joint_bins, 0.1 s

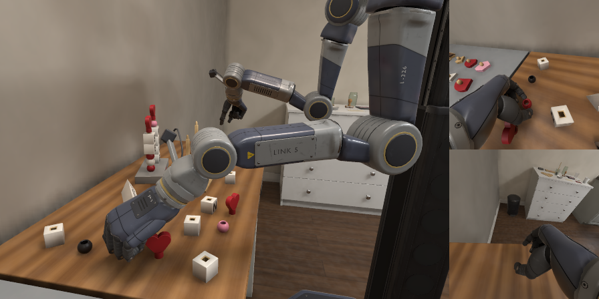R joints 33 16 -36 92 -34 -98 115, 465 -374 122, 38 -15 -91, -36 -93 0, 27, tips 15 17 124, 15 76 126, 6 43 74, -10 40 66, -21 39 60. L joints 25 3 -3 82 5 -42 29, 506 334 15, 29 -28 -91, -70 -71 0, 12, tips 16 -27 125, 15 -66 125, 6 -43 75, -10 -41 66, -22 -39 60. Torso joints 665. Base. Camera 262 718 321, 18 -94 -28, -98 -19 2

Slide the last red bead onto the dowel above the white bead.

128 128 128 128 128 128 128 73 128 128 128 128 128 128 128 128 128 128 128 128 128 128 128 128 128 128 128 128 128 128 0 128 129 128 128 127 128 128 128 128 128 128 128 128 128 128 128 128 128 128
